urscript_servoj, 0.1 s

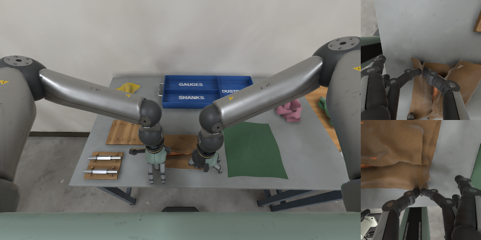R joints 94 20 -121 126 -62 -13 -79, 344 -86 34, -1 1 -100, 0 -100 -1, 0, tips 0 -10 143, 23 77 145, 0 7 144, -23 77 145. L joints 88 24 -114 121 -70 -13 4, 362 89 28, -2 0 -100, 100 -1 -2, 0, tips 0 11 144, 23 -79 145, 0 -5 143, -23 -77 145. Torso joints 811. Base. Head 0 54. Camera 128 0 668, 58 0 -81, 0 -100 0
servoj([1.6480, 0.3547, -2.1177, 2.1928, -1.0846, -0.2319, -1.3820]) # right
rq_move(255) # right
set_thumb([0.000, -0.010, 0.143]) # right
set_index([0.023, 0.077, 0.145]) # right
set_middle([0.000, 0.007, 0.144]) # right
set_ring([-0.023, 0.077, 0.145]) # right
servoj([1.5287, 0.4178, -1.9835, 2.1098, -1.2131, -0.2305, 0.0781]) # left
rq_move(255) # left
set_thumb([0.000, 0.011, 0.144]) # left
set_index([0.023, -0.079, 0.145]) # left
set_middle([0.000, -0.005, 0.143]) # left
set_ring([-0.023, -0.077, 0.145]) # left
set_torso([0.811])
set_base([0.000, 0.000, 0.0000])
set_head([-0.0007, 0.9487])

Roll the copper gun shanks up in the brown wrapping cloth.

servoj([1.6717, 0.3635, -2.1017, 2.1919, -1.0953, -0.1995, -1.3873]) # right
set_thumb([0.000, 0.001, 0.138]) # right
set_index([0.023, 0.078, 0.145]) # right
set_middle([0.000, -0.008, 0.137]) # right
set_ring([-0.023, 0.078, 0.145]) # right
servoj([1.5382, 0.4189, -1.9800, 2.1194, -1.2189, -0.2389, 0.0871]) # left
set_thumb([0.000, 0.000, 0.138]) # left
set_middle([0.000, 0.008, 0.136]) # left
set_head([-0.0026, 0.9487])
